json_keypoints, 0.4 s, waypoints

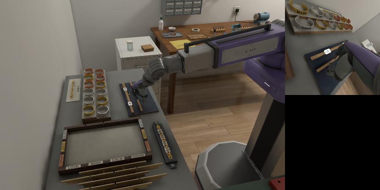R 702 -19 40, -4 7 -100, 57 -81 -8, 2, tips 18 33 104, 18 63 105, 7 36 87, -9 31 78, -18 32 70. Base. Camera 808 822 652, -12 -82 -56, -99 15 -1
{"arm": {"points": [707.3, -27.1, 159.7, 696.0, -9.6, 41.1, 708.5, -27.4, 39.3], "thumb": [17.7, 32.6, 104.2], "index": [18.1, 63.0, 104.9], "middle": [6.6, 35.9, 86.6], "ring": [-8.6, 31.5, 78.3], "little": [-18.2, 32.1, 70.2]}, "base": [0.0, 0.0, 0.000]}

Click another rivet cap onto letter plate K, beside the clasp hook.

{"arm": {"points": [726.1, -96.3, 156.9, 719.8, -74.7, 38.5, 726.4, -95.5, 36.4], "thumb": [17.7, 32.5, 104.2], "index": [18.1, 62.8, 104.9], "middle": [6.3, 35.5, 86.0], "ring": [-8.6, 31.4, 77.8], "little": [-18.0, 32.3, 70.8]}, "base": [-0.6, -0.5, 0.000]}
